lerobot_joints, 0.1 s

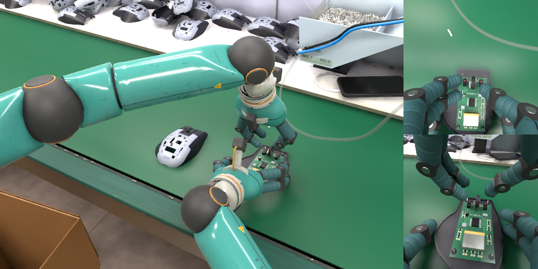R joints 68 27 -40 101 -9 -72 141, 671 -41 17, 90 7 -43, 13 -99 10, 87, tips 0 -55 145, 12 46 147, -12 52 146. L joints 117 16 -63 41 -118 81 -41, 711 -43 52, 34 0 -94, 0 -100 0, 22, tips 0 20 145, 12 -19 146, -12 -19 146. Torso joints 333. Camera 118 -303 618, 63 44 -65, 53 -85 -6
{"right_j1.pos": 67.7, "right_j2.pos": 27.0, "right_j3.pos": -39.6, "right_j4.pos": 101.4, "right_j5.pos": -9.5, "right_j6.pos": -71.9, "right_j7.pos": 140.7, "right_grip.pos": 69, "right_thumb_x.pos": 0.0, "right_thumb_y.pos": -54.9, "right_thumb_z.pos": 145.2, "right_index_x.pos": 11.5, "right_index_y.pos": 45.7, "right_index_z.pos": 146.5, "right_middle_x.pos": -11.5, "right_middle_y.pos": 52.3, "right_middle_z.pos": 146.1, "left_j1.pos": 116.6, "left_j2.pos": 16.3, "left_j3.pos": -63.1, "left_j4.pos": 40.6, "left_j5.pos": -117.7, "left_j6.pos": 80.6, "left_j7.pos": -41.4, "left_grip.pos": 17, "left_thumb_x.pos": 0.0, "left_thumb_y.pos": 20.2, "left_thumb_z.pos": 145.0, "left_index_x.pos": 11.5, "left_index_y.pos": -19.0, "left_index_z.pos": 146.2, "left_middle_x.pos": -11.5, "left_middle_y.pos": -19.0, "left_middle_z.pos": 146.2, "t1.pos": 333.4}

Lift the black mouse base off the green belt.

{"right_j1.pos": 66.4, "right_j2.pos": 27.2, "right_j3.pos": -40.3, "right_j4.pos": 103.6, "right_j5.pos": -13.0, "right_j6.pos": -71.9, "right_j7.pos": 141.5, "right_grip.pos": 79, "right_thumb_x.pos": 0.0, "right_thumb_y.pos": -60.9, "right_thumb_z.pos": 145.2, "right_index_x.pos": 11.5, "right_index_y.pos": 57.7, "right_index_z.pos": 146.5, "right_middle_x.pos": -11.5, "right_middle_y.pos": 58.3, "right_middle_z.pos": 146.1, "left_j1.pos": 115.9, "left_j2.pos": 14.6, "left_j3.pos": -63.7, "left_j4.pos": 37.7, "left_j5.pos": -118.0, "left_j6.pos": 78.4, "left_j7.pos": -42.5, "left_grip.pos": 18, "left_thumb_x.pos": 0.0, "left_thumb_y.pos": 20.4, "left_thumb_z.pos": 145.1, "left_index_x.pos": 11.5, "left_index_y.pos": -19.0, "left_index_z.pos": 146.1, "left_middle_x.pos": -11.5, "left_middle_y.pos": -19.0, "left_middle_z.pos": 146.1, "t1.pos": 333.4}
